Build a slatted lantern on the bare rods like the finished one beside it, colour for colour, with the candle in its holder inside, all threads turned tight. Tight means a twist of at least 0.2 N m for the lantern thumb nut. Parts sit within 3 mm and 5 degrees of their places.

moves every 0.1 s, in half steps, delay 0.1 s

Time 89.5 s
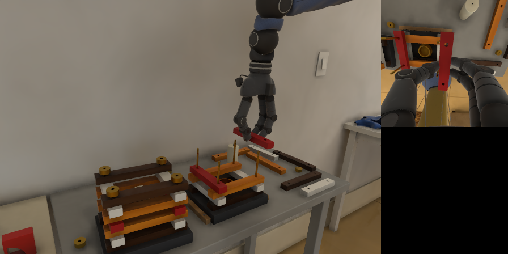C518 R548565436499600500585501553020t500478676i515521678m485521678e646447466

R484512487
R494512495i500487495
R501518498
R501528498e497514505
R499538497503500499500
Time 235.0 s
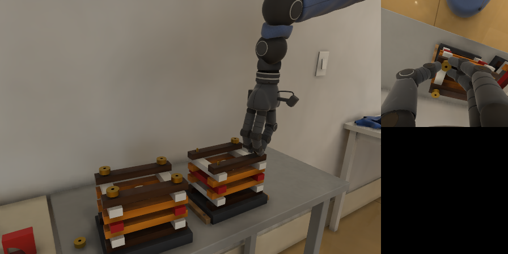C518 R552570425500600500419499441012t500482676i515517678m485516678e645449466

R504498497500594500500
R502498496500594500500e504506502
R501498498498594499500
R501498498498594499500t500505498i500491497m500494498
R502498496500594500500t500502499i500497499m500498499e504506502
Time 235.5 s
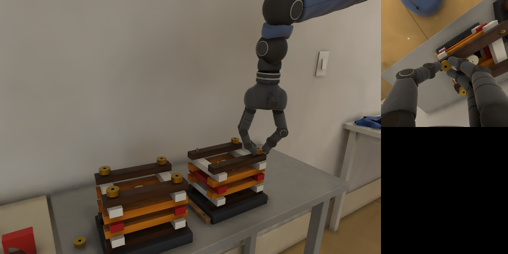C518 R552570424500600499403500524012t500481676i515516678m485515677e645451467

R502496496500594500500t500500499i500501500m500501500
R501496498500566500500t500499500i500503500m500503500
R501498498500528500500t500498500i500504500m500504500
Rt500496500i500504500m500505500
Rt500492500i500509500m500509500
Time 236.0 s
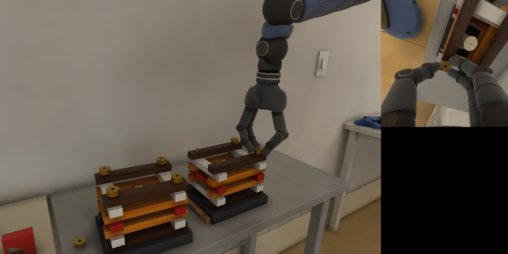C518 R552570424500600500425500566018t500479676i515520678m485519677e645451467

Rt500494500i500509500
Ri500506500
Ri500501500
R501494498500490500500
R501490498500472500500
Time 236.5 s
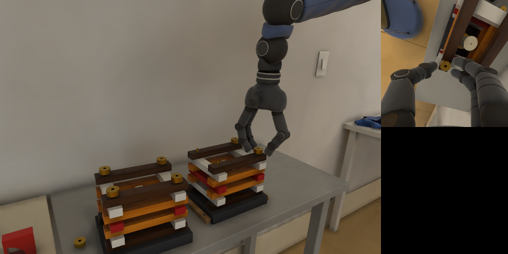C518 R552570424500600500424500565032t500472676i515528678m485527678e645451467

R501490498501446498500e507492499
R501494498503420499500e503496499
R501498498502408501500e505498498
R500498500500404500500
R500496500501404498500
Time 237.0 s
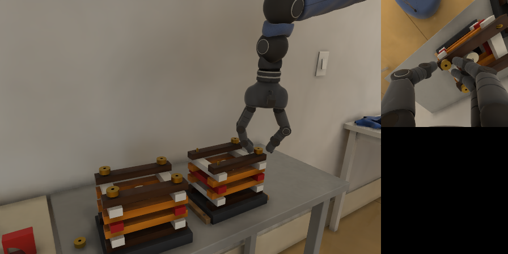C518 R552569424500600500400500506032t500472676i515527678m485527678e645449466

R500498500503404499500e503498499
R500498500502404501500
R498496499500404500500e507496499
R498498499500406500500
R496498498503406499500
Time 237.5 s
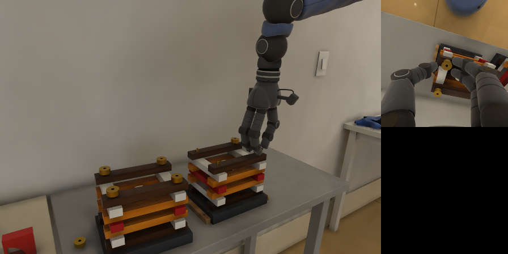C518 R552568425500600500434500425032t500472676i515527678m485527678e645448466

R499498497503404499500e498496499
R497496496500404500500
R497496496500404500500e501498498
R499498497502404501500
R497496496502404501500e501496498
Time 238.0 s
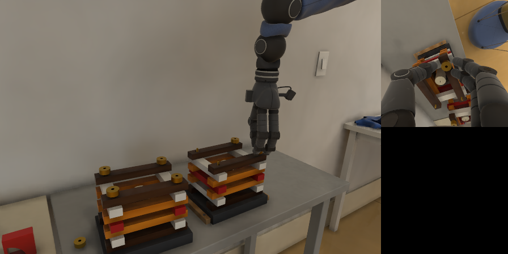C518 R551569425500600500518500402032t500472676i515527678m485527678e644447466

R497496496501404498500
R497496496501404498500e498496499
R498498495502404501500
R500498496502404501500e505496498
R500498496500404500500
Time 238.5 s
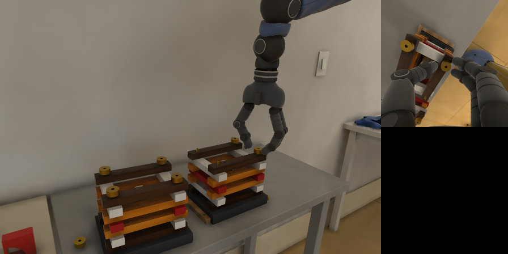C518 R550568425500600500589500454032t500472676i515527678m485527678e643445465

R499496493500404500500e501496498
R499498493502406501500
R500498496502404501500e504494497
R502498496500404500500
R503496495500404500500
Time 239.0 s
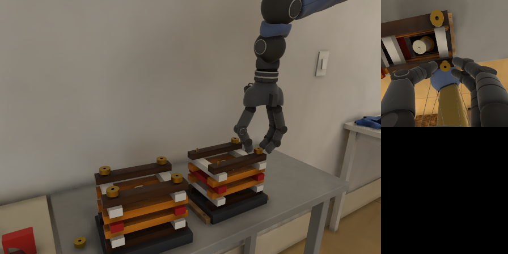C518 R551569424500600500591500542032t500472676i515527678m485527678e642442464

R503496495502404501500e504496497
R502498496503404499500
R500496496501404498500t500504500i500495500m500496500
R502498496500404500500t500507501i500493501m500494501e505500498
R504498497500406500500t500507498i500494498m500495499
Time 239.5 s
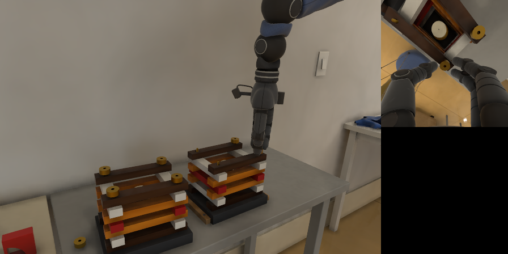C518 R551568424500600500523500597029t500474676i515525678m485525678e642441463

R504498497502424501500t500503500i500496500m500497500
R502500496502448501500t500504500i500495500m500495500
R501500498500472500500t500498501i500497501m500497501
R499500497500494500500i500497500m500496500
R499498497500532500500t500506498i500496498m500496498e500500500
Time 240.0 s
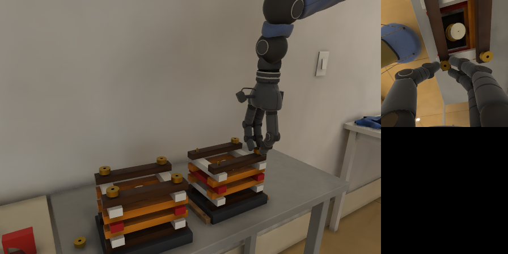C518 R551569424500600500473500596019t500477676i515518678m485519678e643441463

R499498497500570500500t500516494i500489496m500490496
R497498496500590500500t500524490i500484493m500485494e503508504
R496498498500596500500t500521491m500488495
R497496501500596500500i500485494m500489496e504510505
R497496501500594500500t500518493i500486495m500490496
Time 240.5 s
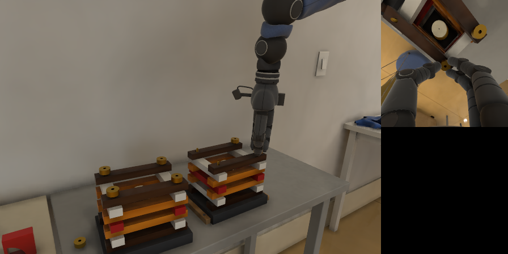C518 R551569423500600500541500591011t500481676i515516677m485514676e642441463

R497498501500594500500t500517493i500487495e506510505
R497498501500594500500i500488495m500491496
R498496504500594500500t500516494i500488496m500492497e507510504
R498496504500594500500i500489496
R498498504500596500500t500515494e509510505
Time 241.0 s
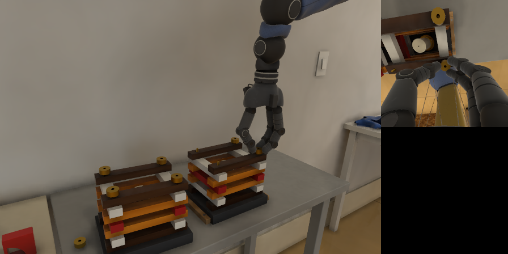C518 R551569424500600500596500527011t500481676i515515677m485515676e642443464

R500498504500596500500t500514494m500492497
R503498504502596501500t500513495i500490496m500492497e507512504
R503498504502594501500t500512495
R503498504500594500500m500493497e512508504
R503498504500596500500i500491497
